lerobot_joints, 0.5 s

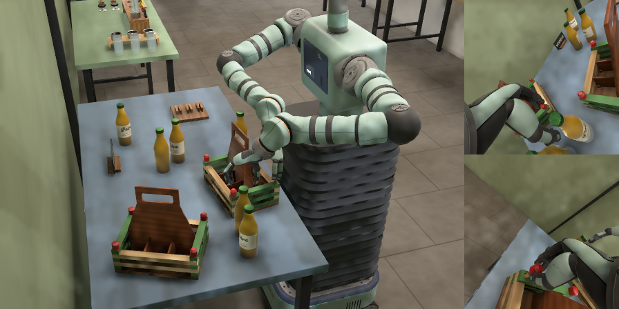R joints 85 5 -82 92 71 -61 54, 307 227 118, 0 -1 -100, 24 97 0, 13, tips 13 27 104, 18 52 106, 3 52 105. L joints 40 95 -42 120 92 -50 34, 447 331 195, 0 -1 -100, -92 40 0, 54, tips 13 -6 105, 18 -72 105, 3 -72 105. Torso joints 278. Base. Camera 802 1418 1019, -24 -81 -54, -96 29 -1
{"right_j1.pos": 84.6, "right_j2.pos": 4.5, "right_j3.pos": -82.3, "right_j4.pos": 92.3, "right_j5.pos": 70.9, "right_j6.pos": -61.3, "right_j7.pos": 53.8, "right_grip.pos": 16, "right_thumb_x.pos": 12.5, "right_thumb_y.pos": 26.7, "right_thumb_z.pos": 104.2, "right_index_x.pos": 18.1, "right_index_y.pos": 52.4, "right_index_z.pos": 105.7, "right_middle_x.pos": 3.0, "right_middle_y.pos": 52.3, "right_middle_z.pos": 104.9, "left_j1.pos": 39.7, "left_j2.pos": 94.9, "left_j3.pos": -42.3, "left_j4.pos": 120.3, "left_j5.pos": 91.8, "left_j6.pos": -49.9, "left_j7.pos": 34.5, "left_grip.pos": 66, "left_thumb_x.pos": 12.5, "left_thumb_y.pos": -6.2, "left_thumb_z.pos": 104.6, "left_index_x.pos": 17.6, "left_index_y.pos": -72.2, "left_index_z.pos": 105.3, "left_middle_x.pos": 3.2, "left_middle_y.pos": -72.4, "left_middle_z.pos": 105.0, "t1.pos": 278.2, "forward.pos": 0.0, "left.pos": 0.0, "turn_left.pos": 0.0}

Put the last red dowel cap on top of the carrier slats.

{"right_j1.pos": 84.4, "right_j2.pos": 5.0, "right_j3.pos": -82.3, "right_j4.pos": 92.9, "right_j5.pos": 70.6, "right_j6.pos": -61.3, "right_j7.pos": 53.9, "right_grip.pos": 0, "right_thumb_x.pos": 13.3, "right_thumb_y.pos": 31.7, "right_thumb_z.pos": 103.0, "right_index_x.pos": 17.4, "right_index_y.pos": 47.9, "right_index_z.pos": 104.4, "right_middle_x.pos": 3.0, "right_middle_y.pos": 52.1, "right_middle_z.pos": 104.8, "left_j1.pos": 39.8, "left_j2.pos": 94.7, "left_j3.pos": -42.3, "left_j4.pos": 120.5, "left_j5.pos": 91.5, "left_j6.pos": -50.2, "left_j7.pos": 35.0, "left_grip.pos": 66, "left_thumb_x.pos": 12.6, "left_thumb_y.pos": -6.0, "left_thumb_z.pos": 104.6, "left_index_x.pos": 17.5, "left_index_y.pos": -72.1, "left_index_z.pos": 105.2, "left_middle_x.pos": 3.3, "left_middle_y.pos": -72.6, "left_middle_z.pos": 105.0, "t1.pos": 278.2, "forward.pos": 0.0, "left.pos": 0.0, "turn_left.pos": 0.0}
